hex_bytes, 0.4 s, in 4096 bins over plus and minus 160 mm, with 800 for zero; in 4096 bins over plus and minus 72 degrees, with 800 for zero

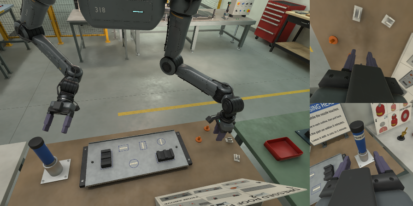R -405 577 460, -9 45 -89, -100 0 10, 72. L 358 665 525, 0 100 -1, 2 -1 -100, 35. Base. Camera 758, 3 66 75, 100 -5 0

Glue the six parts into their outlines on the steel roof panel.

8008008008008008003B1BF56CA8D88008018559FF800800800
